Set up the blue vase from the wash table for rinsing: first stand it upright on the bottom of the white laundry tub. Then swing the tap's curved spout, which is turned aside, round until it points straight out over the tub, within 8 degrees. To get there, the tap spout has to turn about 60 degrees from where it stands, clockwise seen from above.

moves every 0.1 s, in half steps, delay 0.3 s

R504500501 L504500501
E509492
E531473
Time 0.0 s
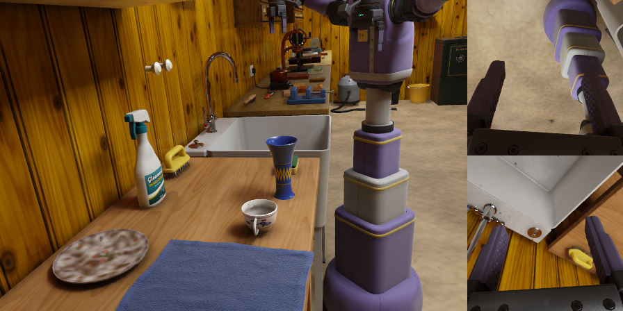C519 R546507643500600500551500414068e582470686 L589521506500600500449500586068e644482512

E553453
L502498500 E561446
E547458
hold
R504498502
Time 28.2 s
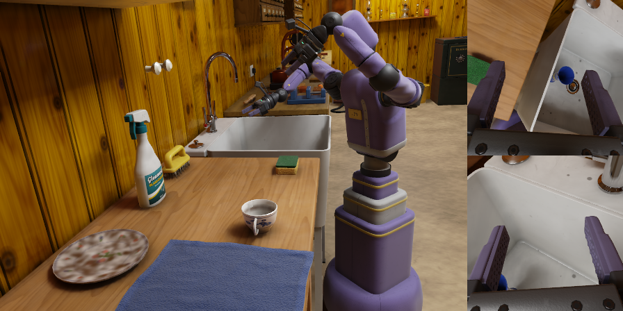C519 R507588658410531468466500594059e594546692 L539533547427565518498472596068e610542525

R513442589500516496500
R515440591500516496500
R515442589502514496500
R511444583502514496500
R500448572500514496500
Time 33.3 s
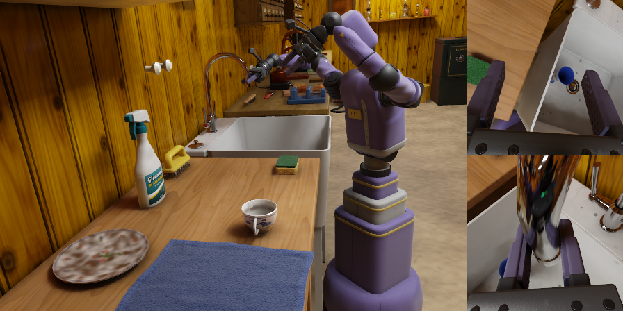C519 R509555657426539446441500581023e600545693 L539533547427565518498472596068e610542524

R506498500
hold
hold
hold
hold
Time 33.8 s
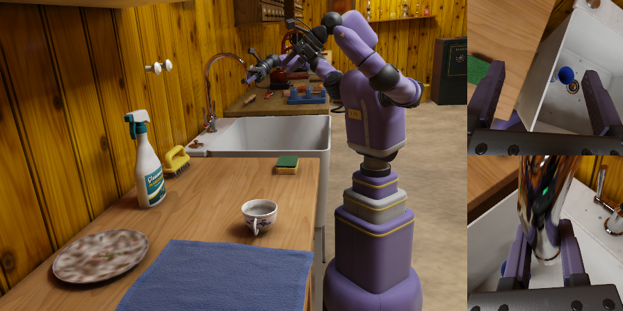C519 R509555656427538444439500580023e599546693 L539533547427565518498472596068e611542524

R506498500500500500540
R506498500500500500540
R506498502500500500540
R502500502500500500530
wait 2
R504498500
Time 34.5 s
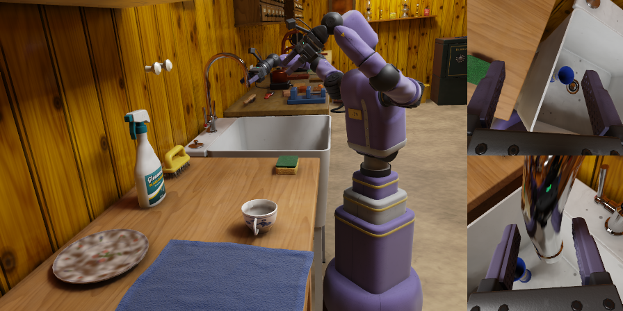C519 R509555656427538444439500579053e599546693 L540532547426565518498472596068e610542524

hold
R510498503
R517498509
R530498522
R547498536
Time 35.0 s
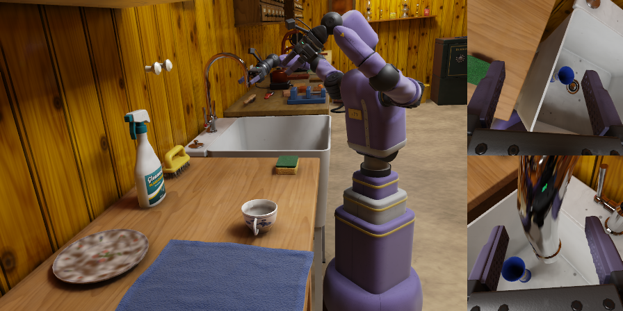C519 R509555656427539444439500579068e599546693 L539533547427565518498472596068e610542525

R561498543
R565498543
R553498536
R536498525
R521498514
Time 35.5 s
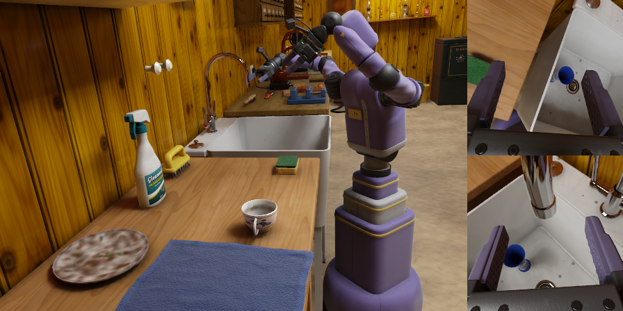C519 R520555665426538444439500580068e609548694 L539532547427565518498472596068e610542525

hold
hold
hold
R504498500
hold
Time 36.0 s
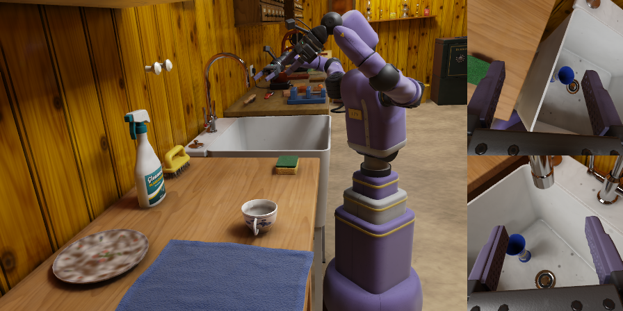C519 R527555669427538444439500579068e616551694 L539533547427565518498472596068e610542525

hold
hold
hold
hold
hold
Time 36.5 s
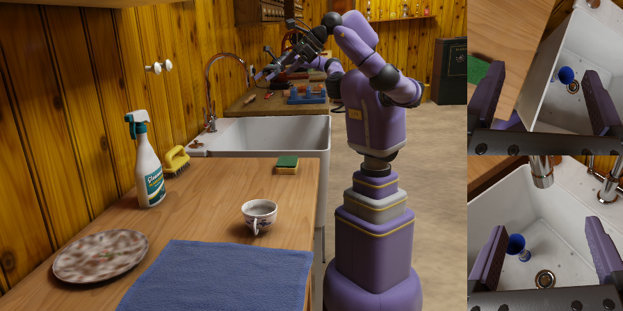C519 R527555670427538444439500579068e616551694 L539533547427565518498472596068e610542525

hold
hold
hold
hold
hold
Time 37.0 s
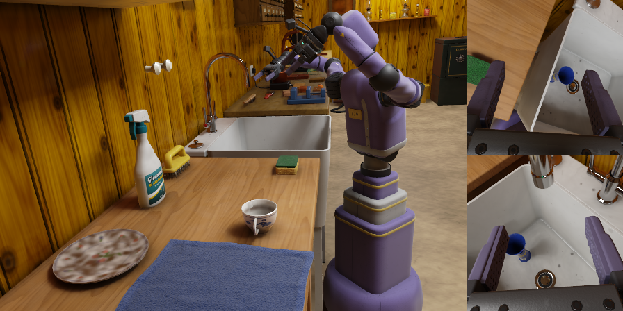C519 R527555670427538444439500579068e616551694 L539533547427565518498472596068e610542525

done
